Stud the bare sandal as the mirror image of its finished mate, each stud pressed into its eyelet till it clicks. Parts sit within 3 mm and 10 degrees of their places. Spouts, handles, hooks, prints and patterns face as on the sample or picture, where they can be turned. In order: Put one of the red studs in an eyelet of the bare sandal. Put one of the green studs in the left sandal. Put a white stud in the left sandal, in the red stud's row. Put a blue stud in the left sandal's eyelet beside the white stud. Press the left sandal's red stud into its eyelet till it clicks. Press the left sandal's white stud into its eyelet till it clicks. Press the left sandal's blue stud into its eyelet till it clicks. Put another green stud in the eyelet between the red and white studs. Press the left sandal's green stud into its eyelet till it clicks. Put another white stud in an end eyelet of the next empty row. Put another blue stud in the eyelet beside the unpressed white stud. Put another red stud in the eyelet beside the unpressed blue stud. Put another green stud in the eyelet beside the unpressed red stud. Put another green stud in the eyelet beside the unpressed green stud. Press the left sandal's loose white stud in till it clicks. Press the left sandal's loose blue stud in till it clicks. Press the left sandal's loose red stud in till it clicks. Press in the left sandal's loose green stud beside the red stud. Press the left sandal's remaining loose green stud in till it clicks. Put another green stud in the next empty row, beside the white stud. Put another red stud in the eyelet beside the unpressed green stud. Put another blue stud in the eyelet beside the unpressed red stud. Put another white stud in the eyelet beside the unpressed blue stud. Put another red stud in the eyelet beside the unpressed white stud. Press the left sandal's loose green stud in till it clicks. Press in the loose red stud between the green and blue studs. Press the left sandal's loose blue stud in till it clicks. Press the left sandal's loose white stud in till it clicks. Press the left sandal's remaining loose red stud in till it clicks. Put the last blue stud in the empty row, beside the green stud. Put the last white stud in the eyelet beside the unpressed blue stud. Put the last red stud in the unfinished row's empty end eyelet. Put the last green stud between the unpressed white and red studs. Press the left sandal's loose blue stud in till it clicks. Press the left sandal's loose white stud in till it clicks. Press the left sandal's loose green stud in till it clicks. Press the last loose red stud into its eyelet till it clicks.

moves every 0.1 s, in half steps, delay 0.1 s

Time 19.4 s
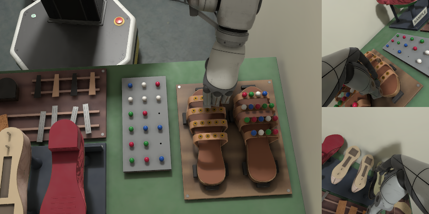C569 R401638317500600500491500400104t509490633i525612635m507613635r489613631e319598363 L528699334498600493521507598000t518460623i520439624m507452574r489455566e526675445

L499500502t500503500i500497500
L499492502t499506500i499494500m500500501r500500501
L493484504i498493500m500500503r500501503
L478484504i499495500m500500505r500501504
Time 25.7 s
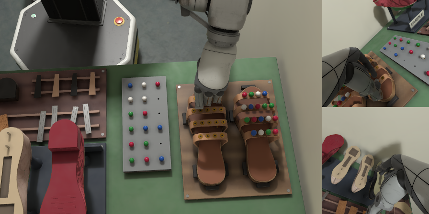C569 R401638316500600500491500400104t509490633i525612635m507613635r489613631e319598363 L523698334499600493521507598005t517465623i518434624m507453573r489456566e525676444

L452494472m500500505
L436512460r500500502
L428526454
L426532453
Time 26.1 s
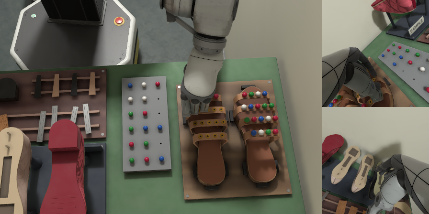C569 R401638316500600500491500400104t509490633i525612635m507613635r489613631e319598363 L514697328499600493521507598007t517466622i518432624m507453579r489457571e522678438

L437530462
L453524474
L473514487
L488504495m500500501
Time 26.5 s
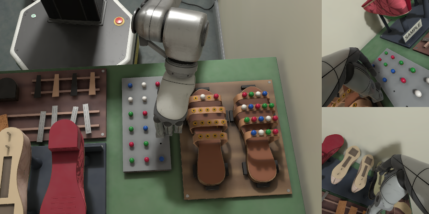C569 R401638316500600500491500400104t509490633i525612635m507613635r489613631e319598363 L501704319499600493521507598007t517466622i518432624m507453580r489457571e514682430

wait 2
L499498502
hold
L497500503
L493510504
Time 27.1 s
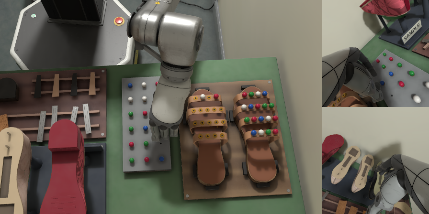C569 R401638316500600500491500400104t509490633i525612635m507613635r489613631e319598363 L500705318498600493521507598007t517466622i518432624m507453580r489457571e513683429

L489522505t500499500i500503499
L491522505t501496500i501506499
L497516503
Lt501496500i501505500
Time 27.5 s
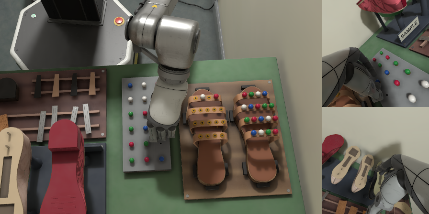C569 R401638316500600500491500400104t509490633i525612635m507613635r489613631e319598363 L499709319498600493521507598005t517465622i518434624m507453580r489457571e512684430

L499500502t501496500i501504500
Lt500496500i500504500
Lt501496500i500505500
Lt500498499i500502498m500500499r500500499
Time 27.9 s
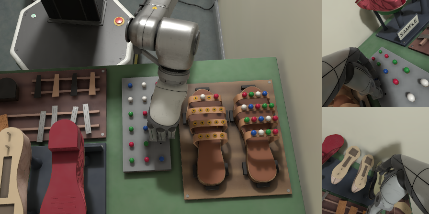C569 R401638316500600500491500400104t509490633i525612635m507613635r489613631e319598363 L499710319498600493521507598000t518460622i519439624m507453580r489457571e511685431

Lt500497498i501504497m500500497r500500497
Lm500500496
L498488501t501495499i501505499r500500497
L499476502t500496499i500503499m500500497r500500497e499500490
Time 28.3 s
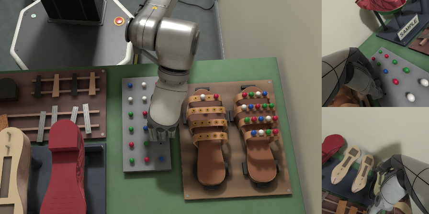C569 R401638316500600500491500400104t509490633i525612635m507613635r489613631e319598363 L499710319498600493521507598000t518461622i519440623m507453578r489456569e511685431

L509468510m500500497
L520464517r500499498
L536456529
L548450538
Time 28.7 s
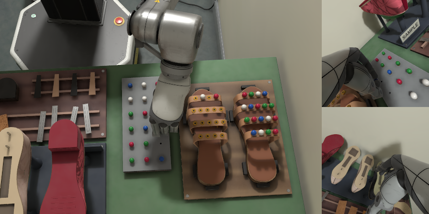C569 R401638316500600500491500400104t509490633i525612635m507613635r489613631e319598363 L501705320499600493521507598000t518461622i519440624m507453574r489456566e513684431

L561450545
L564454548
L556474544
L541494534
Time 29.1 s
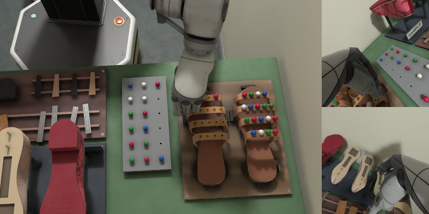C569 R401638317500600500491500400104t509490633i525612635m507613635r489613631e319598363 L513695329499600492521508598000t518461622i519440624m507453574r489456565e522678438

L522506519
L509504508
hold
hold
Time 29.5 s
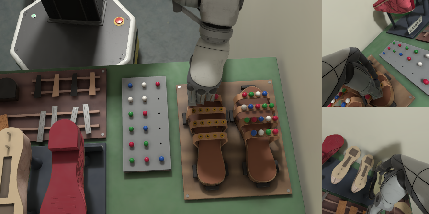C569 R401638316500600500491500400104t509490633i525612635m507613635r489613631e319598363 L519695333498600493521507598000t518461622i519440624m507453574r489456565e525676443

L499498502
hold
L499500502
L499508502
L497518503
L497516503
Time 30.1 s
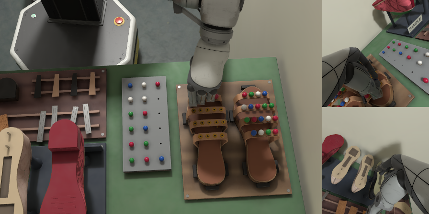C569 R401638316500600500491500400104t509490633i525612635m507613635r489613631e319598363 L520697334498600493521507598000t518461622i519440624m507453574r489456565e525677444

L499510502
L499506502
L498504501
L498502501
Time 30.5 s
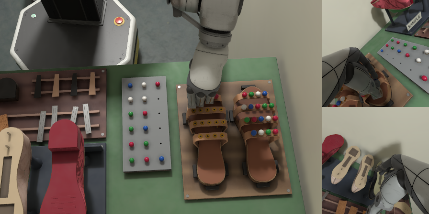C569 R401638316500600500491500400104t509490633i525612635m507613635r489613631e319598363 L519699334498600493521507598000t518460622i519439624m507453574r489456565e524678444

Lt500496499m500499500
L499498502t500496499
Lt500496499i501504499
Lt500497499i501503499
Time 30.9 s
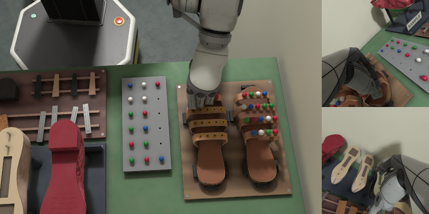C569 R401638317500600500491500400104t509490633i525612635m507613635r489613631e319598363 L519700334498600493521507598000t518460622i519439624m507453574r489456565e524678444

Lt500499500i500501500
Lt500501500i499500500
L499500502i500499500
Lt500502500i500498500
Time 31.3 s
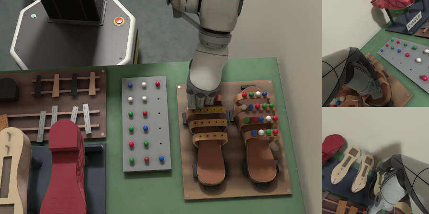C569 R401638316500600500491500400104t509490633i525612635m507613635r489613631e319598363 L519700333498600493521507598000t518461622i519439624m507452574r489456565e524678444

hold
hold
Li499499500
L499496502t500501500i500499500
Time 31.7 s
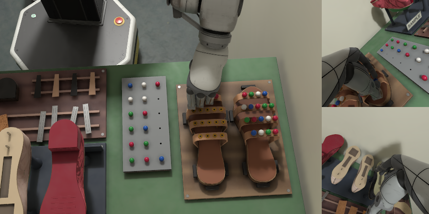C569 R401638316500600500491500400104t509490633i525612635m507613635r489613631e319598363 L519700334498600493521507598001t518462622i519438624m507452574r489456565e524678444

L499490502i500498500
L501482502t500498500i500502500m499501507r500501506
L509478502t501495500i500505500
L521480500
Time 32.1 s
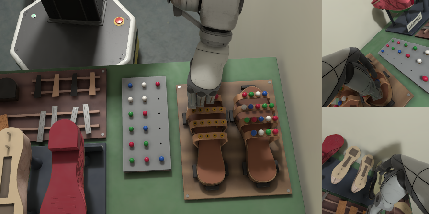C569 R401638316500600500491500400104t509490633i525612635m507613635r489613631e319598363 L520698334498600493521507598000t518462622i519437624m507453577r489456568e524677444

L542486500t501495500i501506500e512486492
L554494499t501495500i501505499m500499500
L544502500t500497499i500504498r500500499
L530506502t501493497i501507496m500500497r500500497
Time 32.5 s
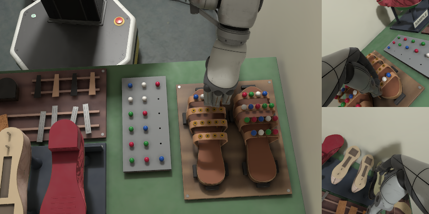C569 R401638316500600500491500400104t509490633i525612635m507613635r489613631e319598363 L529696333498600493521507598000t518456623i520443624m506453580r489457571e527674443

L513506502t500496498i500504498m500500496
L501508502t500497499r500500497
L497512503m500500497r500500497
L499514502m500500497r500499497
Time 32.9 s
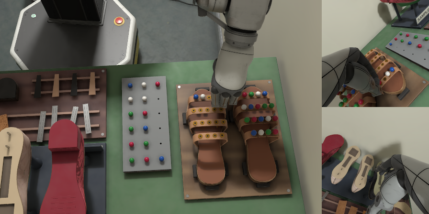C569 R401638317500600500491500400104t509490633i525612635m507613635r489613631e319598363 L532698333498600493521507598000t519456622i519443624m507453576r489456568e528674444

L499524502t501497499i501504498
L499532502t501494499i501507497m500499498r500499498
L499534504t501496500i501505498m500499498
hold
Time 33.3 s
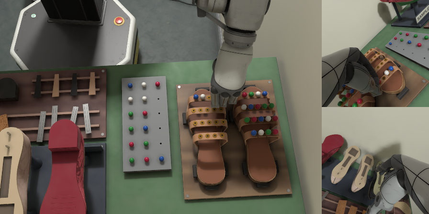C569 R401638317500600500491500400104t509490633i525612635m507613635r489613631e319598363 L532699333499600492521508597000t519455620i520443623m507453573r489455565e527674444

Li501506498
hold
L499526502t500496500
L498510501t500498501i501503499m500500502r500500502
L496492501t499504503i500498501m500501508r500501507
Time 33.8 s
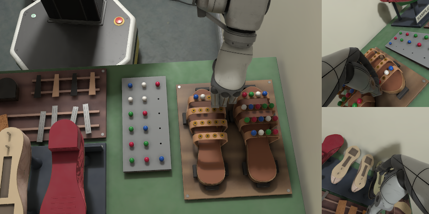C569 R401638317500600500491500400104t509490633i525612635m507613635r489613631e319599363 L532699333499600492521508597000t519455619i520443623m507452572r489455564e527674444

L490486501t500501503
L484484501t500499502
L478490504t500501500i500501500
L480500504t500497498i500505498m500500499r500500499
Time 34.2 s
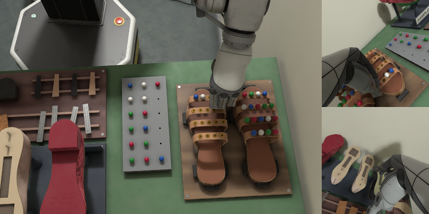C569 R401638316500600500491500400104t509490633i525612635m507613635r489613631e319598363 L531698333498600493521507598000t518457623i520441624m507453580r489456571e528674444

L488510501t500494497i501508496m500500497r500500497
L496516501t500492497i501508496m500500496
L499522502t500493498m500500496r500500497
L499524504t500499500i500502500m500500497r500500497
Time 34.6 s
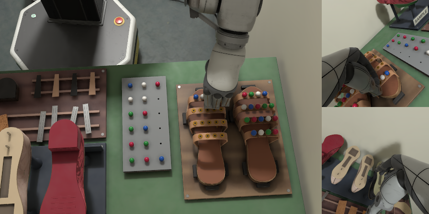C569 R401638316500600500491500400104t509490633i525612635m507613635r489613631e319598363 L528700333499600493521507598000t519455621i520444623m507453577r489456569e526675444

L497514505i500501500m500500497r500500497
Lt501497499i501504499m500500497r500499497
L499510502t500494498i501507497m500500497r500499497
Lt500494498m500500497r500499497
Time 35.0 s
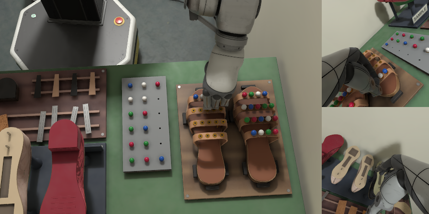C569 R401638317500600500491500400104t509490633i525612635m507613635r489613631e319598363 L528702333499600492521508597000t519456621i520443623m507453573r489456565e526676445

L501506502t500494498m500500497r500499497
L499492502t500494498m500499497
L498478501t500494498r500499498
L500472500t500494498m500499498
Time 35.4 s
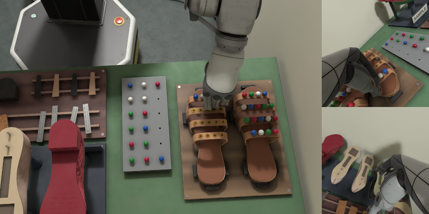C569 R401638316500600500491500400104t509490633i525612635m507613635r489613631e319598363 L528702333498600493521507598000t519456621i520444623m507453570r489455562e526676445

L498474501t500494498r500499499e501498489
L497478503t500494498
L497482503t500494498
L499488502t500494498
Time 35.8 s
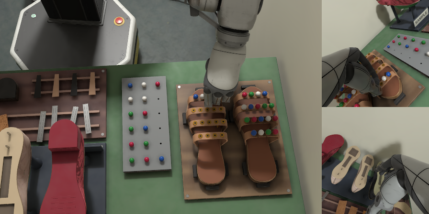C569 R401638317500600500491500400104t509490633i525612635m507613635r489613631e319598363 L528697333499600493521507598000t519456622i520444623m507452568r489453560e527675443

Lt500493498
Lt500496499i501504498m500499499r500499499
Lt500499500i500501500m500500501r500500501
Lm500500502r500501502
L496498501t500501500i500499500m500502503r500502504
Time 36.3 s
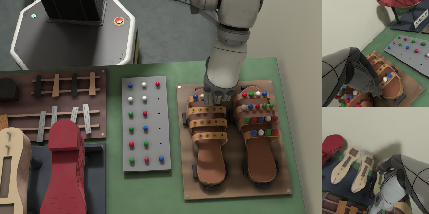C569 R401638316500600500491500400104t509490633i525612635m507613635r489613631e319598363 L528696333498600493521507598000t519456622i520443624m507451568r489453560e527674443

L492498500i500501500m499501512r500503510
L488498501t500499499i500501499
L484500503t501496499i501504498m500500506r500501505
L484506503t501493497i501506496m500499497r500499497
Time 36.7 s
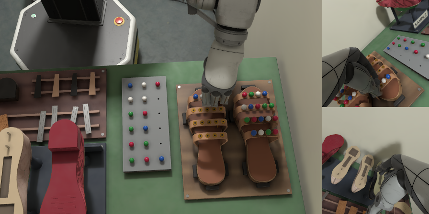C569 R401638316500600500491500400104t509490633i525612635m507613635r489613631e319598363 L526696333498600493521507598000t518457622i519443624m507453579r489456570e527675443

L484514503t501495498i501505497m500500496r500500497
L490518503t500499499i500502499m500500497r500500497
L497516503t500499500i500501500m500500497r500500497
L499522504t500498500i500502499m500500498r500499498
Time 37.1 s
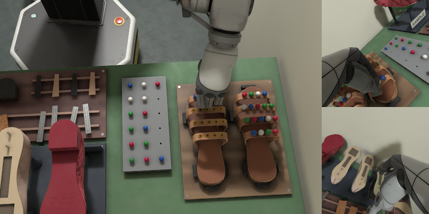C569 R401638317500600500491500400104t509490633i525612635m507613635r489613631e319598363 L524699333499600493521507598000t519456621i520443623m507453575r489456567e525676444

L499532504t501496499i501505497m500500498r500499498
L499532502t500497501i501505498m500499497r500499498
Li501505499m500500498
hold
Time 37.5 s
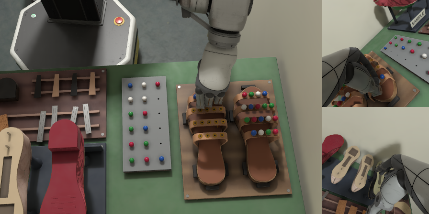C569 R401638317500600500491500400104t509490633i525612635m507613635r489613631e319598363 L524699333499600492521508597000t519455619i520442623m507452571r489455564e525677444

Lm500500501r500500501
L499526502t500497501
L499508502t499499501i500503499m500500502r500501503
L498490501t499505503i499498501m500501509r500502507
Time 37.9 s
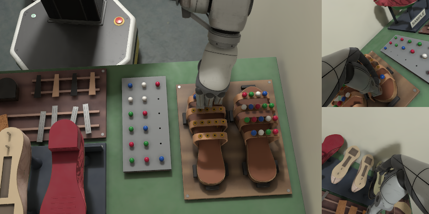C569 R401638317500600500491500400104t509490633i525612635m507613635r489613631e319599363 L524699333499600492521508598000t519455619i520442623m507452572r489455564e525677444

L492484500t499502503
L484484503t500500502r500501505
L478492504t500497501
L478502504t499500500i500501500
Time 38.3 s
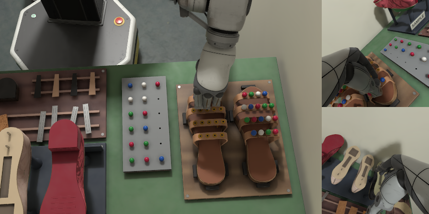C569 R401638316500600500491500400104t509490633i525612635m507613635r489613631e319598363 L522698333498600493521507598000t518457622i519440624m507454580r489457571e525676443

L488510501t500498499i501505498m500500499r500500499
L496516501t500495498i501508497m500500497r500500497
L499524502t501493498i502508496m500500496
L499532502t500494499i501506497m500500496r500500497
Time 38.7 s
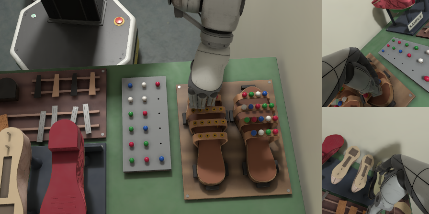C569 R401638317500600500491500400104t509490633i525612635m507613635r489613631e319598363 L520699333499600492521508598000t519455621i519443623m507453578r489457570e524677444

L501534502t500497500i501504498m500500497r500500497
Lt500497501m500500497r500500497
Lt500497501m500500497r500499497
Lm500499498
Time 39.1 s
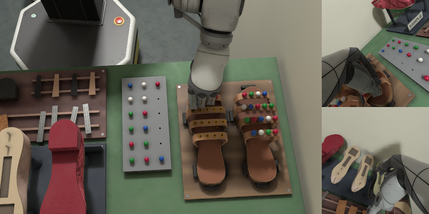C569 R401638317500600500491500400104t509490633i525612635m507613635r489613631e319598363 L520699333499600492521508597000t519456619i520442622m507453574r489457566e524678444

hold
L499528502t500496500i500505499r500499500
L499512502t500498501i500503500m500500501r500500501
L500492500t499502502i499499501m500500502r500500504
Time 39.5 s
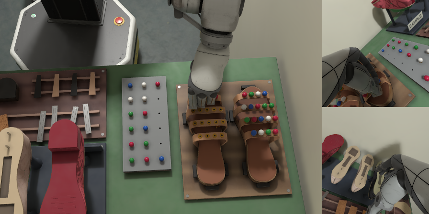C569 R401638317500600500491500400104t509490633i525612635m507613635r489613631e319599363 L520700333499600492521508597000t519456619i519442622m507452573r489455565e524678444

L505480490502496499500t498509503i499492501r500501506
L510470478500490500500t498511503i499491501m499500502r500501506e497496468
L519464463500486500500t498508501m499500502
L527464449499486498500m500500502r500500501
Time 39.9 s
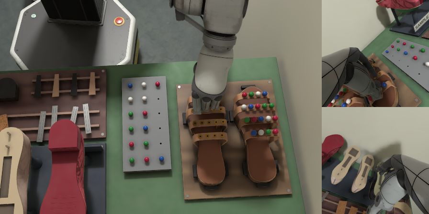C569 R401638316500600500491500400104t509490633i525612635m507613635r489613631e319598363 L522696329498600493516507598005t517464622i519434624m507453575r489457571e524677440

L533468434501486498500t500501500m500500502
L537472427502486499500m500500502
L534478436500486500500m500500502
L525486451499486498500m500500502
